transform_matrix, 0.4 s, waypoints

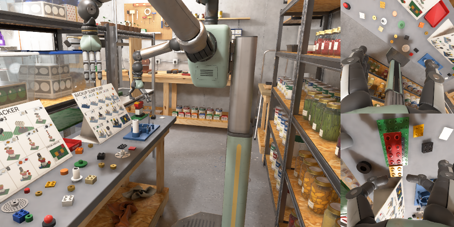R 600 -379 131, -1 10 -100, -100 4 1, 36, tips 0 -28 128, 23 91 138, 0 26 129, -23 91 138. L 464 387 398, 0 -1 -100, 54 -84 0, 126, tips 0 76 145, 23 -74 147, 0 -74 147, -23 -74 147. Base. Camera -94 1280 502, 25 -93 -25, -96 -26 1
right matrix: -0.043 -0.999 -0.006 0.600 -0.994 0.042 0.099 -0.379 -0.099 0.011 -0.995 0.131; gripper: 0.036; thumb: 0.000 -0.028 0.128; index: 0.023 0.091 0.138; middle: 0.000 0.026 0.129; ring: -0.023 0.091 0.138
left matrix: 0.840 0.542 -0.002 0.464 0.542 -0.840 -0.006 0.387 -0.005 0.004 -1.000 0.398; gripper: 0.126; thumb: 0.000 0.076 0.145; index: 0.023 -0.074 0.147; middle: 0.000 -0.074 0.147; ring: -0.023 -0.074 0.147
base: 0.000 0.000 0.000

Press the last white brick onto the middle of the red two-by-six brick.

right matrix: -0.171 -0.985 0.005 0.562 -0.983 0.171 0.065 -0.349 -0.065 0.006 -0.998 0.163; gripper: 0.042; thumb: 0.000 -0.031 0.129; index: 0.023 0.101 0.130; middle: 0.000 0.029 0.130; ring: -0.023 0.102 0.130
left matrix: 0.840 0.542 -0.002 0.464 0.542 -0.840 -0.005 0.387 -0.004 0.003 -1.000 0.398
